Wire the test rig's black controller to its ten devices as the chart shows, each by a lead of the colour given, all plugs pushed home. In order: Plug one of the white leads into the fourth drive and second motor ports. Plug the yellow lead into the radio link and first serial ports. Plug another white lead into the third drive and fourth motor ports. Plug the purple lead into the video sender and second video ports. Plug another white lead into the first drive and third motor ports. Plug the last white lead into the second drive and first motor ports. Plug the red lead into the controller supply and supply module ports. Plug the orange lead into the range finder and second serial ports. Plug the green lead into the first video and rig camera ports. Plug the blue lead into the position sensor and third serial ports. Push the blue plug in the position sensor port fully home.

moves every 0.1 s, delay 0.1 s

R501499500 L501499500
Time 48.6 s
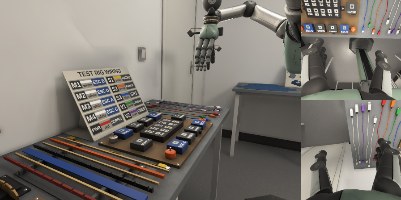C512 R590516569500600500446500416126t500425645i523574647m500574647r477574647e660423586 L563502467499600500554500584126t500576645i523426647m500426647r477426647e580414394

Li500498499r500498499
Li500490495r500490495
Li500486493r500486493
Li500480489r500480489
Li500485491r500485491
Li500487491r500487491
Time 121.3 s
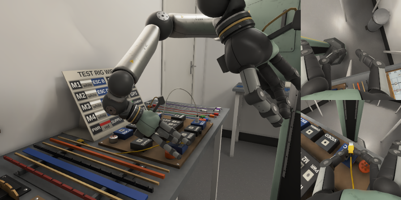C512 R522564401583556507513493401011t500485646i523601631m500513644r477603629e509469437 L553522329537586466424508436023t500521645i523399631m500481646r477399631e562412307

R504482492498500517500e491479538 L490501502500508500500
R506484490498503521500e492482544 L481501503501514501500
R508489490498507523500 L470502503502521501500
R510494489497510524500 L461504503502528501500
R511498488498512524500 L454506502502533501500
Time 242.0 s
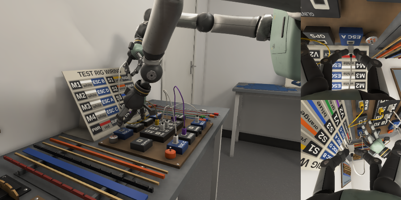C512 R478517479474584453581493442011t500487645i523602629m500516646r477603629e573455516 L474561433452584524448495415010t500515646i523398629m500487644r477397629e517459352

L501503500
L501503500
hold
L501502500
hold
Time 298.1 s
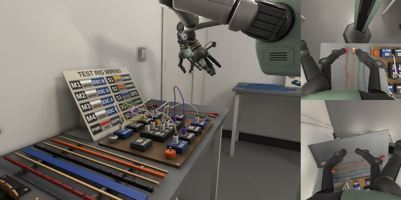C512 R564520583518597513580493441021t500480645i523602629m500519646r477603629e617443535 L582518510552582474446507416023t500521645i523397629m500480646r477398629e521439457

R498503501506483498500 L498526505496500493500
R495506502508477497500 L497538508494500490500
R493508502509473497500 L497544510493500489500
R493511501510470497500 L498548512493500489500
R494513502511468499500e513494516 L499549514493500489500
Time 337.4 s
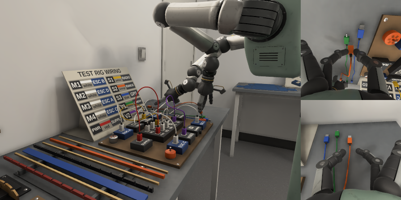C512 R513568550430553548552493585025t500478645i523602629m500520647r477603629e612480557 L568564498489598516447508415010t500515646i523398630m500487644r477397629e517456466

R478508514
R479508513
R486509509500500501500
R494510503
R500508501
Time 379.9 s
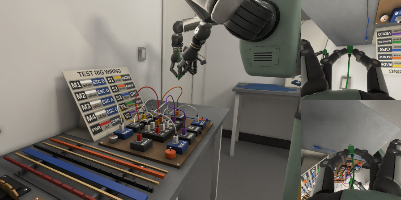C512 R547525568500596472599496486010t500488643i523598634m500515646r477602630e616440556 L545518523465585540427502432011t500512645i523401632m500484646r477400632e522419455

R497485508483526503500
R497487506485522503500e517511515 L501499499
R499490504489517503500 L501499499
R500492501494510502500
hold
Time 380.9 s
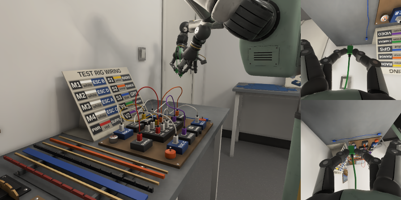C512 R545517571479585451586492449010t500488643i523598634m500515646r477602630e625445563 L545518524466585540427503432011t500512645i523401632m500484646r477400632e522419455

hold
R500500497 L500499498
hold
hold
hold
R501499498 B498503503
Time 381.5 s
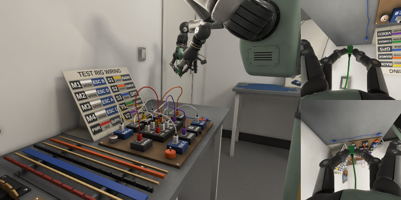C512 R545518571479585451586492449010t500488643i523598634m500515646r477602630e625445563 L545518523465585540427503432011t500512645i523401632m500484646r477400632e522419455

B491511513
B480521526
B470531538
B464538547
R501497493 B461542552
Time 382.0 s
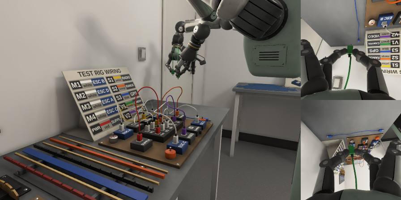C512 R532518549483584449590492457010t500488643i523598634m500515646r477602630e611445545 L536518502462585537433502425011t500512645i523401632m500484646r477400632e519419425

B460542552
B463539548
B469532541
B478523530
B488513517
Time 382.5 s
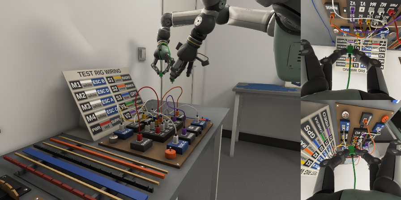C512 R514517503492585448596492472010t500488643i523598634m500515646r477602630e594445517 L526518457457585531446503416011t500512645i523401632m500484646r477400632e521419387

hold
hold
hold
hold
hold
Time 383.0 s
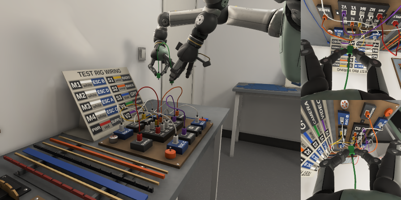C512 R512518498493585447596492475010t500488643i523598634m500515646r477602630e591445512 L525519452456585529449502414011t500512645i523401632m500484646r477400632e522419379

hold
hold
L500500500
hold
hold
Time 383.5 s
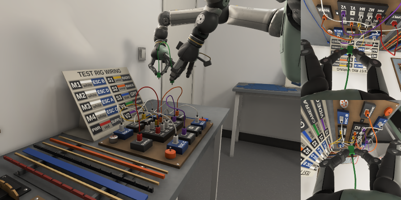C512 R512518497493585447596492475010t500488643i523598634m500515646r477602630e591445512 L525518451456585529449503414011t500512645i523401632m500484646r477400632e522419379

hold
R502498498 L509500496500498500500
R502498498 L517503495500496500500e514492515
L519511494500494501500e520490522
R502498499500501501500 L517520494500494501500e514501526
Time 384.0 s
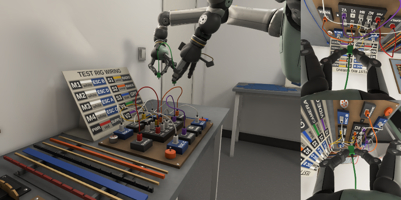C512 R512517497493585447596492475010t500488643i523598634m500515646r477602630e591445512 L528519450455585528451503413011t500512645i523401632m500484646r477400632e525417382

L513531495500496500500e505514528
R501500499500500500500 L509537496500497500500
L506539497
L504537499
L500534501
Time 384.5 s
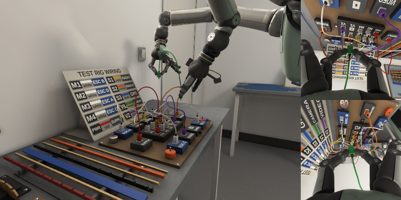C512 R512517497492585447596493474010t500488643i523598633m500515646r477602630e592445512 L534536448452585524458502409011t500512645i523401632m500484646r477400632e529424397

L496530502
L491526503e487526503
L488523504e487523500
L485518504
L485514503
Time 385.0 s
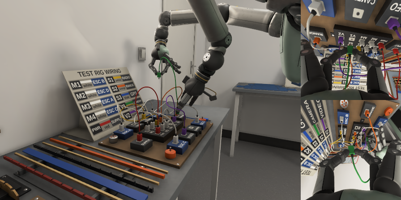C512 R512517497492585447596493474010t500488643i523598633m500515646r477602630e592445513 L530554451452585524458502409011t500512645i523400632m500484646r477400632e524440403

L488511502
L491507501
L495503500
hold
hold
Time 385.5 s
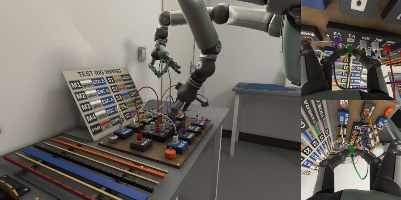C512 R512517497492585447596493474010t500488643i523598633m500515646r477602630e592445513 L525558452452585524458502409011t500512645i523400632m500484646r477400632e522443402

hold
R501499498
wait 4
L501503499
L501506499501501499500
L501507498
L500506498
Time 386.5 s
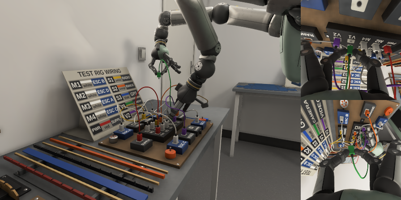C512 R512517497492585447596493474010t500488643i523598633m500515646r477602630e592445513 L525560452453585525457503410011t500512645i523400632m500484646r477400632e521444401

L500505499
L500504499
L501503499
L500503499
L500503499
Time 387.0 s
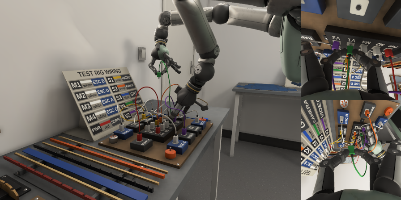C512 R512517497492585447596493474010t500488643i523598633m500515646r477602630e592445513 L525562452453585525457503410011t500512645i523400632m500484646r477400632e521446402

hold
hold
hold
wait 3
L499502499t500490496m500515495
L499503499t500480489i500501501m500530484r500501501
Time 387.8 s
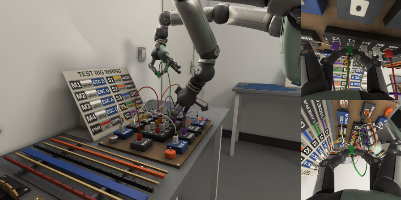C512 R512517497492585447596493474010t500488643i523598633m500515646r477602630e592445512 L525562452453585525457503410010t500512645i523400632m500484646r477400632e521446402

L499504498t500471483i500505504m500542473r500504504
L499505498t500472483i500507505r500507505
L499507499i500507505m500541474r500507505
L499509499i500507505r500507505
L499510499i500507504r500507504
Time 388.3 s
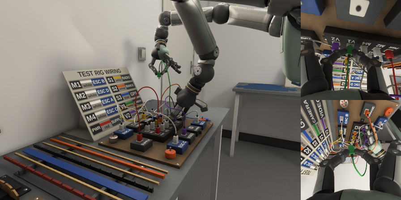C512 R512517497492585447596493474010t500488643i523598633m500515646r477602630e592445512 L524563452453585526457503410009t500510644i523407637m500484646r477407637e520447402

L499510499t500474485i500507504r500507504
hold
Li500506503r500506503
L499509499i500506503
Li500506503r500505502
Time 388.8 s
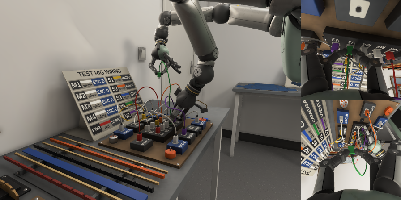C512 R512517496492585447596493474010t500488643i523598633m500515646r477602630e592445512 L524564452454584527457505410009t500510644i523415642m500484646r477416642e519448401

Li500505502r500504502
hold
hold
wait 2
L499508498
Le503503505
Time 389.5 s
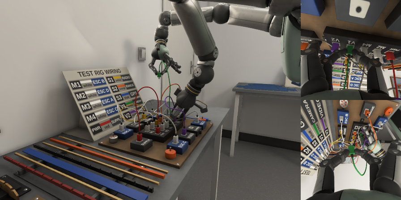C512 R512517496492585447596493474010t500488643i523598633m500515646r477602630e592445512 L524564452454584527457505410009t500510644i523422645m500484646r477422645e519448401

L498508498
hold
L498509498
hold
L498510497
L499510498
L499511498e499513504
hold
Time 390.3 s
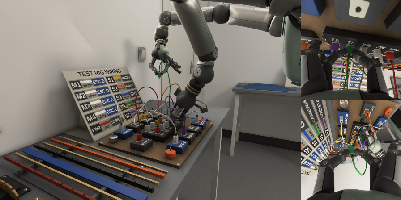C512 R512517496492585447596493474010t500488643i523599633m500515646r477602630e592445512 L524564452454584528457506410009t500510644i523422645m500484646r477422645e519448401

L499511498497500500500
hold
hold
hold
L499509498t500476486i500498499m500538477r500498499
L499507498t500489494i500489495m500524489r500488494
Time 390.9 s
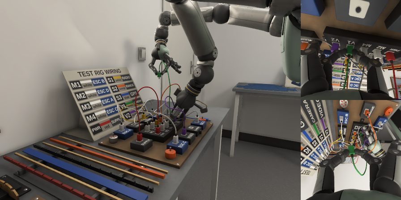C512 R512517496492585447596493474010t500488643i523599633m500515646r477602630e592445512 L524564452454584528457506410009t500510644i523422645m500484646r477422645e518449400

L499505497t500504500i500482490m500505499r500481488
L499503497t500509501i500483489m500498501r500484490
L499502497t500509501i500487491m500497501r500488491
L500501497t500508501i500491493r500491493
L502497497
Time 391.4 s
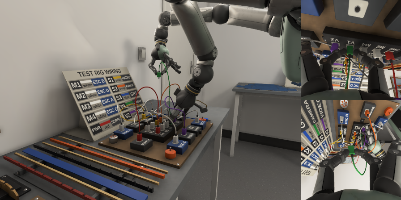C512 R512517497492585447596493474010t500488643i523599633m500515646r477602630e592445512 L524564452454585526457505410016t500516644i523401633m500482646r477402633e518448400

L506492495t500507502m500498501
L510483494t500506501
L515476493t500505501m500501500
L518468491t500500501
L518462490t500497500e510470495
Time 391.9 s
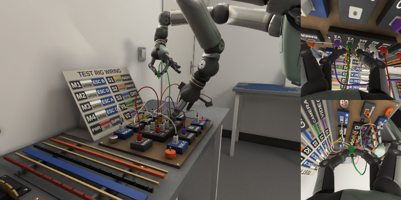C512 R512517497492585447596493474010t500488643i523599633m500515646r477602630e592445513 L529556449454585526457504410025t500524645i523398629m500481647r477397629e520444400

L517455490
R502500498 L517452490e517457487
R505499497500502500500 L513452491499500499500e518453480
R510498497500505500500 L509455492498501497500e510462471
R519497495500511500500 L504464492496502493500e494477461
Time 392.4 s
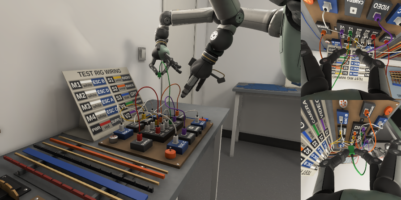C512 R513517496491585447596493472010t500488643i523599633m500515646r477602630e593445514 L537531444455585525456503410022t500521645i523398629m500481647r477397629e528422394

R527497492500518500500 L499473489494503489500
R535495489500524500500 L494483484491505484500
R540493485500528501500 L491492479490506480500
R540493479500531501500 L486497471489506478500
R538495473500533500500 L482499463489506478500
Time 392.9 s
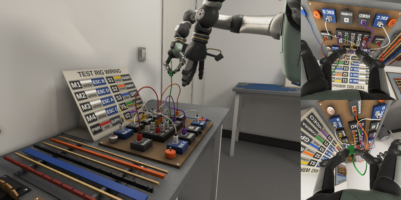C512 R532515490467585458572494431010t500488643i523599632m500515646r477602630e628456534 L534521434485598512449503414022t500521645i523398629m500481647r477397629e517419363

R532497467500533499500 L478499457489506480500e486514456
R525499463499532500500 L477500454489506482500e492510465
R520501462499532500500 L476500454490505485500e496508471
R515503461499531499500 L476500455491504487500e498507477
R510504460500530499500 L477500458492503489500e499504482
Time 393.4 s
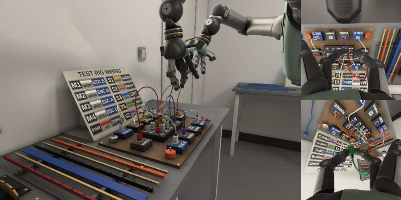C512 R543514473450584481525493403010t500488643i523599632m500516646r477602630e636457536 L523521412516599495442505419022t500521645i523398629m500481647r477397629e512424345

R505503459500528499500e433465470 L479500461494503492500e500502487
R503504458500527500500e429450454 L482500465495502494500e501501491
R502506460500526500500e434442438 L486500471496502495500
R501508462500525500500e439449426 L489499477496502496500
R500516465500522499500e447465424 L495499486
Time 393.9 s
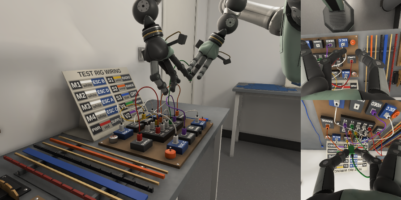C512 R545517452447585508475494403010t500488643i523599632m500516646r477602630e602435516 L513521393529594485439506421022t500521645i523398629m500481647r477397629e512426336

R500526470500518499500e457477427
R501536481499512500500e470487439
R502543491499506500500e476501456
R502547498499502500500e476520474
R502548500
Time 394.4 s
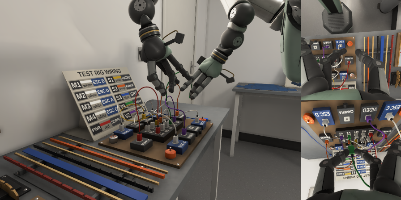C512 R544538441451585521452494412010t500488643i523599632m500516646r477602630e578426478 L512521391530594483439505421022t500521645i523398629m500481647r477397629e512426336

R502545500
R502539499e482538497
R502530499e488532500
R502522500e492525500
R502511500
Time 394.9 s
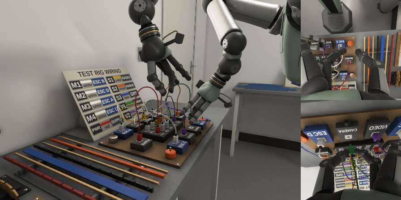C512 R544557441451585520453494412010t500488643i523599632m500516646r477602630e569441476 L512521391530594483439505421022t500521645i523398629m500481647r477397629e513426336

hold
hold
hold
L501499500
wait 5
R501500501
R501500502 L502499501
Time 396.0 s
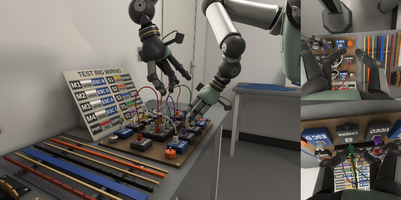C512 R544559441451585520453494412010t500488643i523599632m500516646r477602630e568444476 L512521391530594483439505421022t500521645i523398629m500481647r477397629e512426336

hold
hold
hold
hold
R503502500500501501500
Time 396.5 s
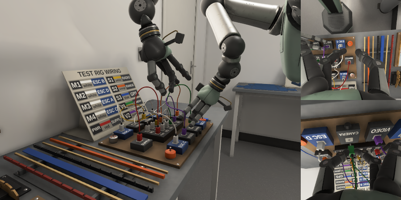C512 R544559442451585520453494412010t500488643i523599632m500516646r477602630e569444476 L512521391530594483439505421022t500521645i523398629m500481647r477397629e512426336

R504505501
R504506501
R503505501500500501500
R503504500
R502504500
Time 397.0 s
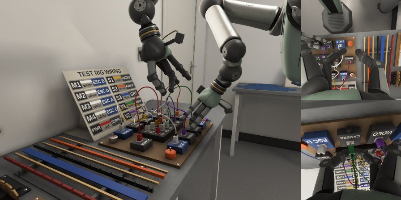C512 R545561442450584521452493413010t500488643i523599632m500516646r477602630e568447475 L512521391530594483439505421022t500521645i523398629m500481647r477397629e512426336

R501504500
R501503501
R501502501
hold
hold
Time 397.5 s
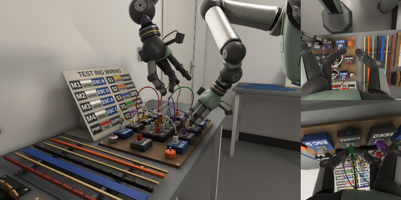C512 R545563442450584520452493413010t500488643i523599632m500516646r477602630e567448475 L512521391530594483439505421022t500521645i523398629m500481647r477397629e512426336

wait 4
R501502501t500506498m500486495r500499500
Rt500516492i500499501m500471485r500497503
R501504501t500524486i500496503m500459474r500494505
R501506502i500494505r500493505
R501508502i500493505m500460475r500493505
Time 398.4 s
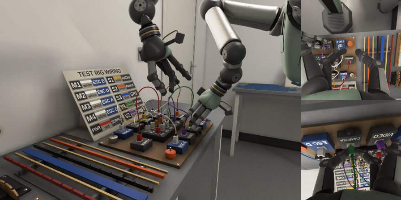C512 R545563442450584520452493413010t500488643i523598634m500515645r477598633e567449475 L512521391530594483439505421022t500521645i523398629m500481647r477397629e512426336

R500509502i500493505r500493505
R500510502r500493504
R500509502i500495503r500493504
Rr500493504
Ri500497502r500493504
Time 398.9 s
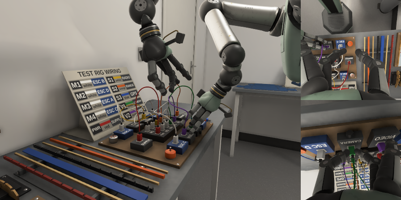C512 R545565442450584520452492413009t500490642i523589640m500516645r477588640e567451475 L512521391530594483439505421022t500521645i523398629m500481647r477397629e512426337

Ri500496502r500493504
hold
hold
Rt500522488i500498501
Ri500497501r500499500
